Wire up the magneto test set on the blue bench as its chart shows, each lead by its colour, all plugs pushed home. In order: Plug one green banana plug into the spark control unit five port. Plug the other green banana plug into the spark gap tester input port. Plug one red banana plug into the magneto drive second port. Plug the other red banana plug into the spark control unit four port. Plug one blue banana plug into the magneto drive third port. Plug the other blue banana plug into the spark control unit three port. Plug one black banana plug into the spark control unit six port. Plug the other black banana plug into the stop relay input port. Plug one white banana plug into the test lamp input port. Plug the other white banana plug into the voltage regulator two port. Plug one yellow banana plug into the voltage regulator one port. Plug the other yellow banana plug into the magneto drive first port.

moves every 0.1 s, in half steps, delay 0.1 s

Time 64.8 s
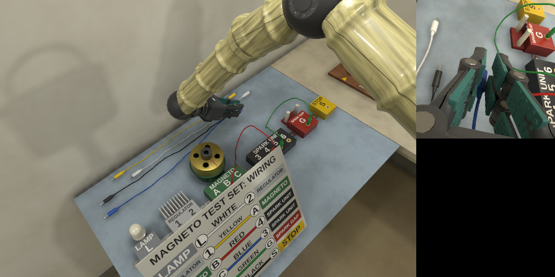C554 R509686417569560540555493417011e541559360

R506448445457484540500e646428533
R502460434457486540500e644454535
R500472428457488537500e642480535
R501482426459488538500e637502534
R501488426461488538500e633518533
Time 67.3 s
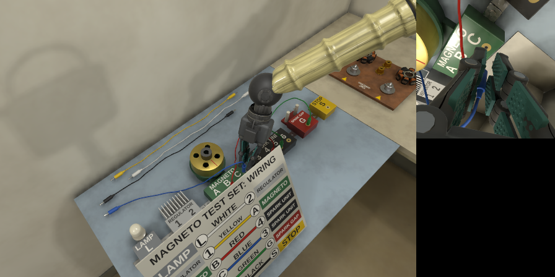C554 R514687363482592467587499450011e626568379

R501530498
R501524498
R498520499
R498520499
hold
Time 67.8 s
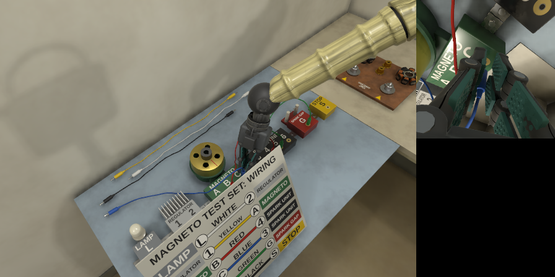C554 R514695363482592467587499450011e624572381

hold
hold
R500508500
R500516500
R500520500
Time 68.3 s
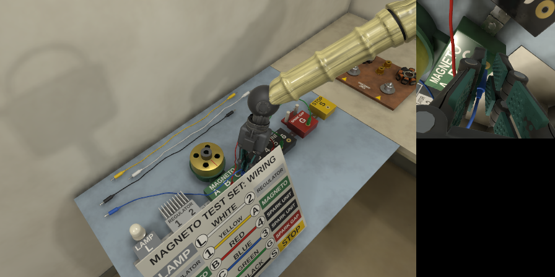C554 R514697363481592466587499450011e623573381

R500520500
R500524500
R498524499
hold
R500516497
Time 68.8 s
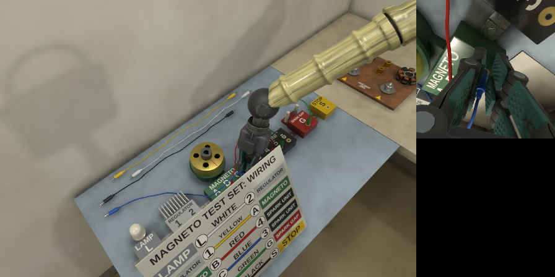C554 R514700363481592466587499450011e622575382

hold
hold
R498506499
R498498499
R498496499
hold
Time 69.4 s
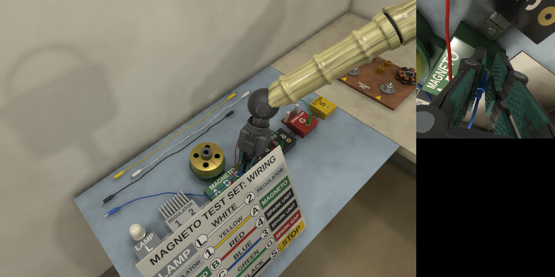C554 R514700363481592466587499450011e622574381

hold
R498496499499500502511
hold
hold
hold
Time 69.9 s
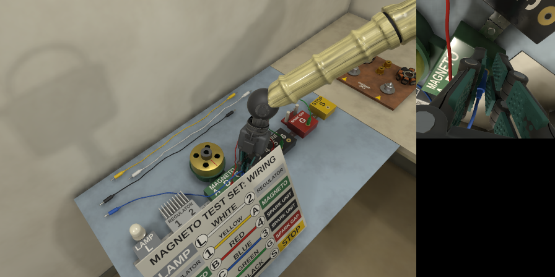C554 R514700363481592466587499450011e622574381

hold
hold
hold
hold
R502498501
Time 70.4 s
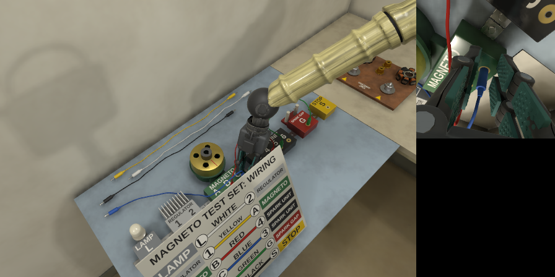C554 R514699363481592466587500450022e622574381

R503490503
R505478507
R507458513
R508440519500502497522e530480491
R502428523501506493500e519472489
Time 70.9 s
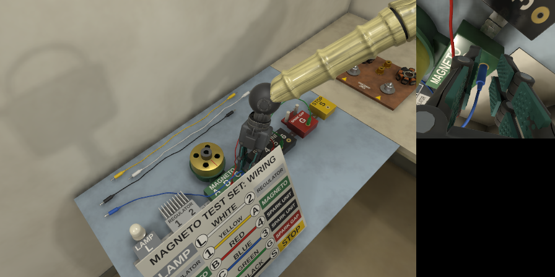C554 R515694365481592466587500450022e625572381

R492428522501512486500e495460491
R475436518499520476500
R461446513496526466500
R451460507494530459500
R443468503492534455500
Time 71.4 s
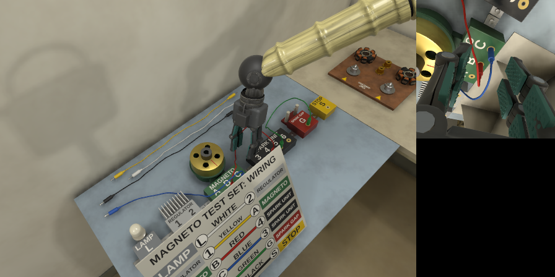C554 R512677370492594467577485438044e619561378

R437476498490534456500
R434480496486534457500
R428484493481538459500e382514490
R424486492482540462500e391526489
R423490487481540464500e396534488
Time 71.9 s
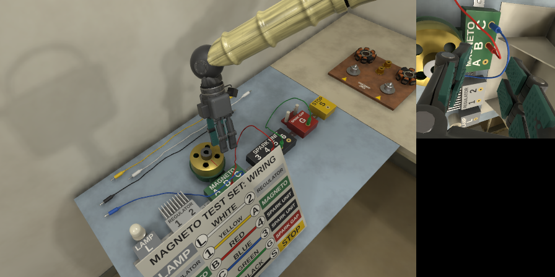C554 R495670370516588455541452422044e586555376

R420492481478542467500
R416498476479544472500
R417504472482546475500
R418508467485550477500
R420510466488554477500
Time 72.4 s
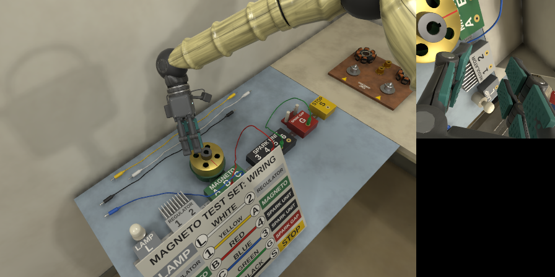C554 R473669365517572432493433427044e562565372

R421512464490556477500
R421514464493560477500e475518495
R421514461493562474500
R424514464492566468500
R421514464491570464500
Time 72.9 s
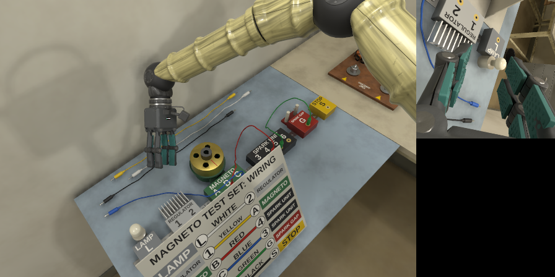C554 R451672356494564423443435450044e552571370

R421514464486574463500
R424514467479576462500
R426514468472578462500
R428516468465582464500
R430520469458582469500
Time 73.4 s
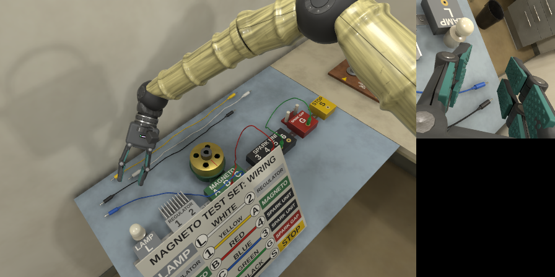C554 R430676347465558426409460511044e544570365

R436530474455580476500
R445544479456576485500
R459558484464562494500
R475566490474546497500
R489564494486526499500
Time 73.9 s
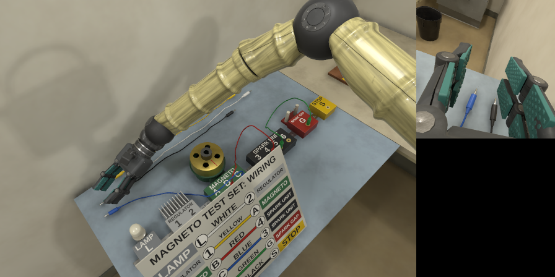C554 R413685339430542443435494576044e547584370

R498552499494512501500
R502536501
R503522500
hold
R501502498
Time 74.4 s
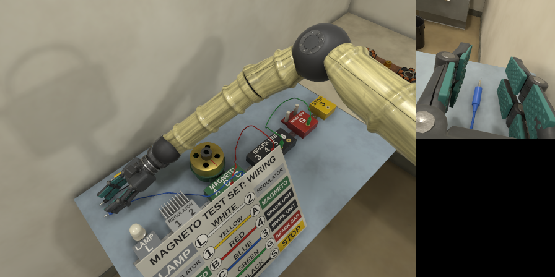C554 R411697339423538449445500583044e549599372

hold
hold
R499502502500500500476
R495504503
R495504503
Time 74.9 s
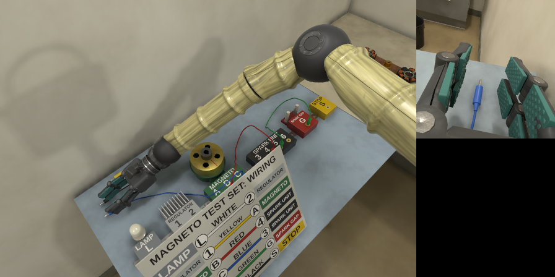C554 R411698339423538449445500583041e549599372

R496504502
R500518500
R500534500
R500540500
R498536499
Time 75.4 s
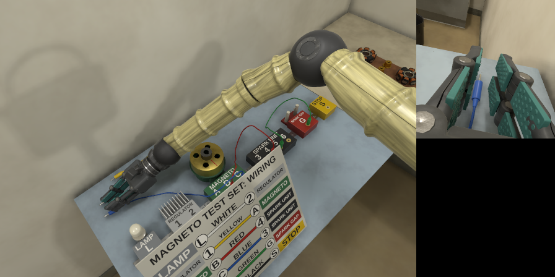C554 R411702339423538449445500583020e548602371

R500528500
R501520498
R500510500
R500504500500500500490
R500504500501500498490
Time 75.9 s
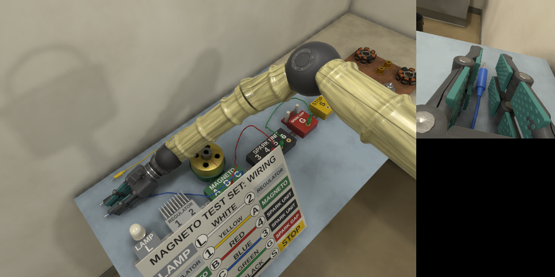C554 R411708339423538449445500583020e547608371

R500504500501500498490
R500504500501500498494
R500504500500500500494
R500504500500500500494
hold
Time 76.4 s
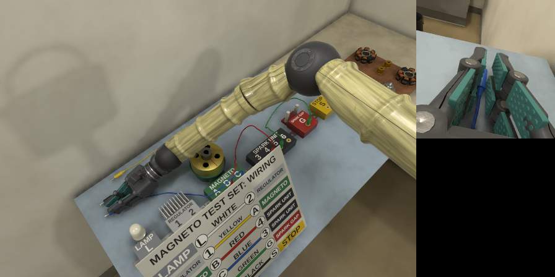C554 R411708339423538449445500583011e547608371

hold
R500490500
R499474502501500498500
R497450503503496497500
R502436501507490495500
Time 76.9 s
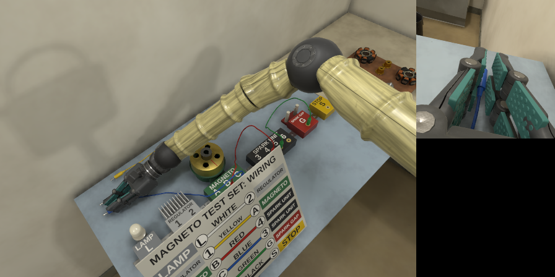C554 R410705340423539449445500583011e547605371

R502424501512482492500
R503420505517472488500
R507418511524462486500
R512416517533454485500
R518414522538448485500
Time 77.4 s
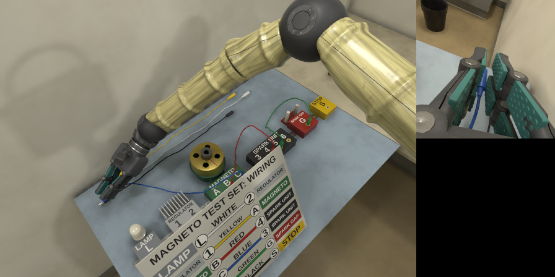C554 R412684342440553440426494567011e539578364

R524408530544444487500
R533406539548440492500
R541404548549436496500
R549404557549432503500
R554406564549432509500
